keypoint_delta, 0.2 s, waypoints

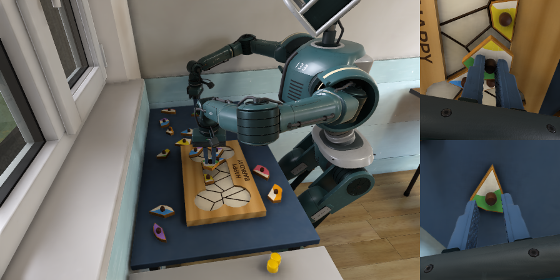R -86 612 1246, 1 100 -1, -21 -1 -98, 28. L -20 579 755, 0 100 1, -100 0 3, 14. Base. Camera 656, -2 55 84, 100 4 0

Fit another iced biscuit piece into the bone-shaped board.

R501510499501500504499500495 L500513499504500500495500500 B500500500
